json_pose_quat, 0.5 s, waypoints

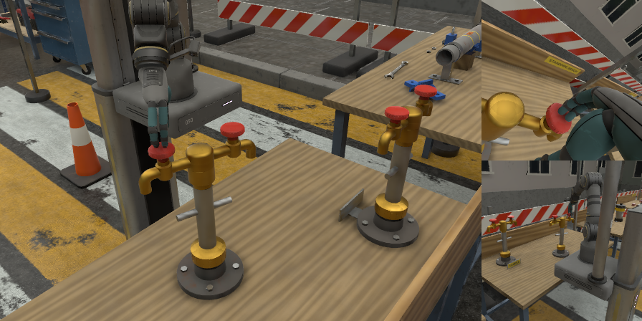R 446 -330 363, 2 -2 -100, 71 -71 3, 61, tips 13 3 105, 18 77 105, 3 77 104. Base. Camera 1018 -743 727, -58 62 -53, 74 67 -3
{"arm": {"position": [0.446, -0.330, 0.363], "rotation": [0.012, 0.924, 0.383, 0.004], "gripper": 0.061, "thumb": [0.013, 0.003, 0.105], "index": [0.018, 0.077, 0.105], "middle": [0.003, 0.077, 0.104]}, "base": [0.000, 0.000, 0.000]}

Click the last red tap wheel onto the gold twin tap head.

{"arm": {"position": [0.442, -0.326, 0.338], "rotation": [-0.002, 0.924, 0.383, -0.002], "gripper": 0.059, "thumb": [0.013, 0.002, 0.105], "index": [0.017, 0.074, 0.106], "middle": [0.004, 0.074, 0.106]}}
